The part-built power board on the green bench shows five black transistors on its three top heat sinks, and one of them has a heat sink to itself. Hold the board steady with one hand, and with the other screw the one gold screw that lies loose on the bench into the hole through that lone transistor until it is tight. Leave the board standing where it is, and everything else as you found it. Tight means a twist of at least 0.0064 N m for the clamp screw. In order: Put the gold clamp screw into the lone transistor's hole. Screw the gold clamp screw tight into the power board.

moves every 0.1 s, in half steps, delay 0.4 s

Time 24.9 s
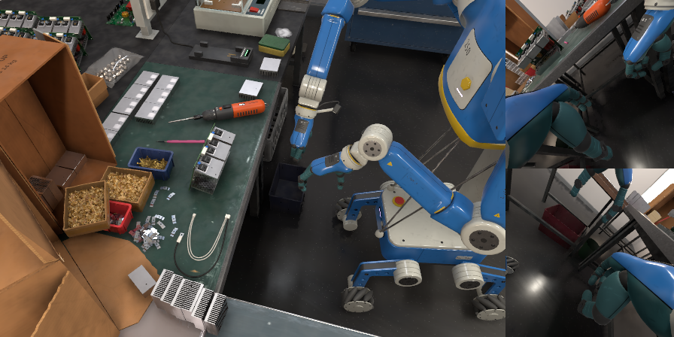C550 R537747467500600500455500411005t517532606i518561608m507543574e577647546 L547726422500600500600500492085t515503624i521403626m504403626e635707374

R502540500e500544498 L502540500e498542500
R502540500e500542498 L500540500e498542500
R502538500e498540498 L500538500e498542500
R500536498e498540498 L500536500e498542500
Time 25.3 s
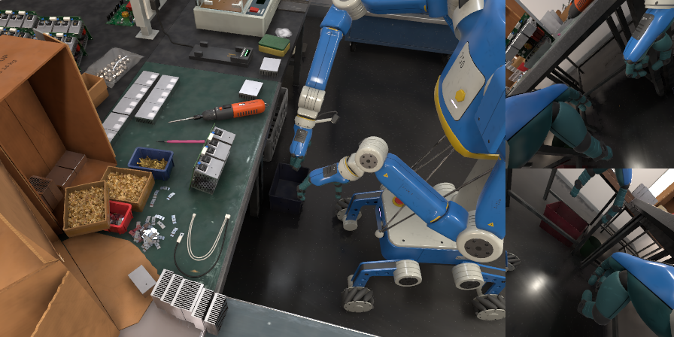C550 R537758467500600500455500411005t517532606i518561608m507543574e577659545 L547738422500600500600500492085t515503624i521403626m504403626e635719373

R502540500e500542498 L502540500e500542500
R502538500e500542500 L502538500e500542500
R502536500e500540500 L502536500e498542500
R502538500e500542498 L500538500e498542500
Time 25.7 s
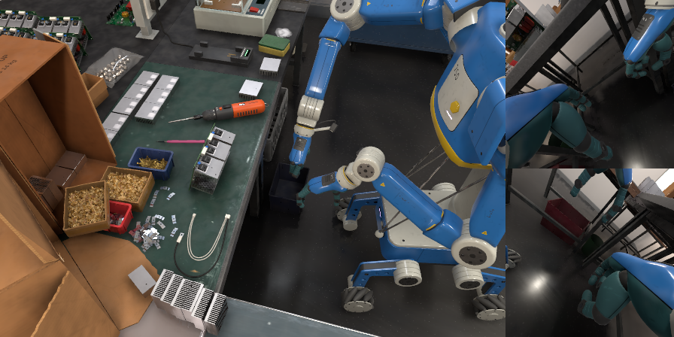C550 R537766467500600500455500411005t517532606i518561608m507543574e577666545 L547746422500600500600500492085t515503624i521403626m504403626e635725373

R502540500e498542498 L500540500e498542500
R500542500e498544498 L502542500e500542500
R500540500e498542498 L502540500e500542500
R502538500e500540498 L502538500e500542500
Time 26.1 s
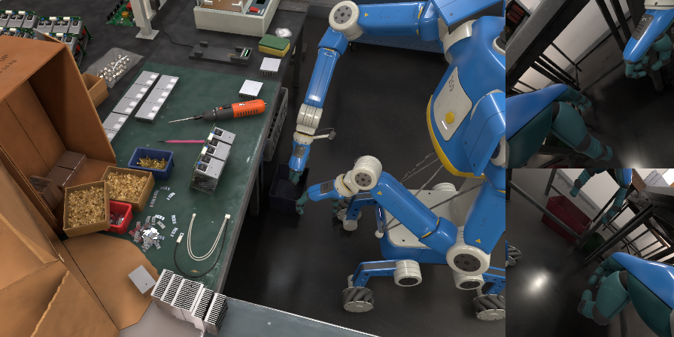C550 R537775467500600500455500411005t517532606i518561608m507543574e577675545 L547755422500600500600500492085t515503624i521403626m504403626e635735373

R502536500e500540500 L500536500e498542500
R502536500e500542500 L500538500e498542500
R502536500e500540498 L500538500e498542500
R502542500e498542496 L502540500e500542500
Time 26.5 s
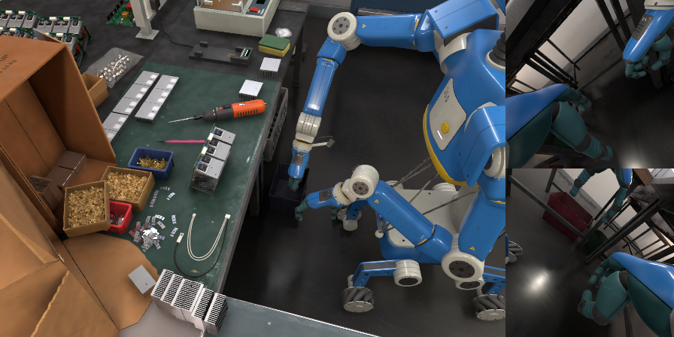C550 R537786467500600500455500411005t517532606i518561608m507543574e577686545 L547765422500600500600500492085t515503624i521403626m504403626e635746373

R500540500e498542498 L502540500e500542500
R500538498e500542498 L502538500e500542500
R502536500e500540500 L500536500e498542500
R502540500e500542498 L500538500e500542500
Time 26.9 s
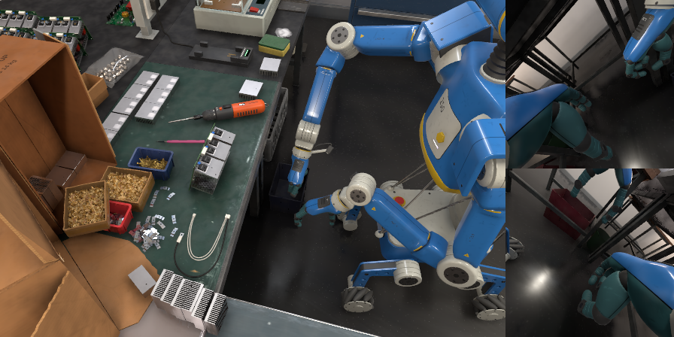C550 R537793467500600500455500411005t517532606i518561608m507543574e577693545 L547773422500600500600500492085t515503624i521403626m504403626e635752373

R500538500e500542498 L502540500e500542500
R500538498e500542498 L502540500e500542500
R502540500e500542498 L500540500e500542500
R502540500e500542498 L500540498e500542500
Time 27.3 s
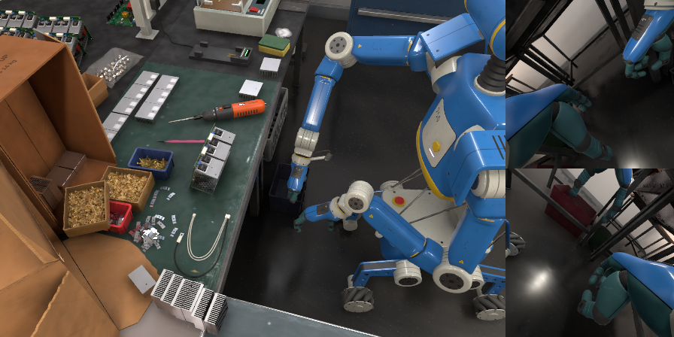C550 R537802467500600500455500411005t517532606i518561608m507543574e577702545 L547782422500600500600500492085t515503624i521403626m504403626e635761373

R502538500e500542498 L500538498e500542500
R500536500e500540500 L502536500e500542500
R500540500e500542498 L502540502e500542500
R500540500e498542498 L500540500e500542500
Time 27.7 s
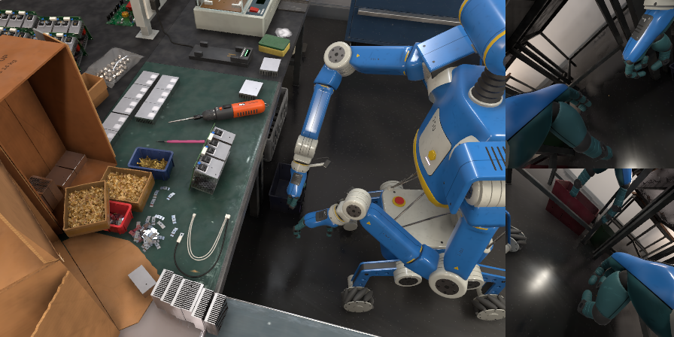C550 R537811467500600500455500411005t517532606i518561608m507543574e577711545 L547791422500600500600500492085t515503624i521403626m504403626e635770373

R502538500e500540498 L500538500e498542500
R502536500e500540500 L500538500e498542500
R502538500e500542500 L502538500e500542500
R500542500e500544498 L502540500e500542500
